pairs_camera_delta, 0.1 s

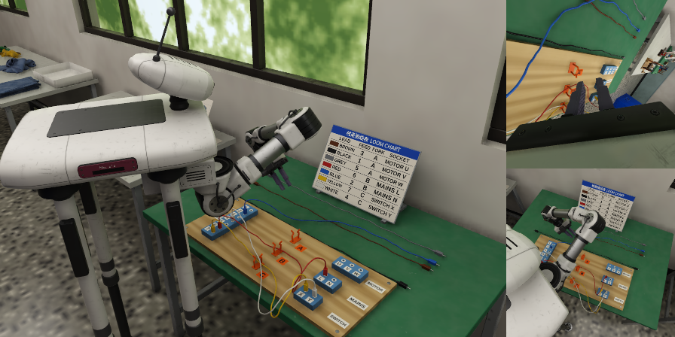R 125 65 1707, 52 85 -11, 77 -52 -37, 21. Base. Camera 1080, -5 -88 -48

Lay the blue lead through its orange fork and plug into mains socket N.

position x=+38 y=+5 z=-16 rotation rx=+5.1 ry=+8.4 rz=-1.2 | base forward=+0 left=+0 turn_left=+0.0
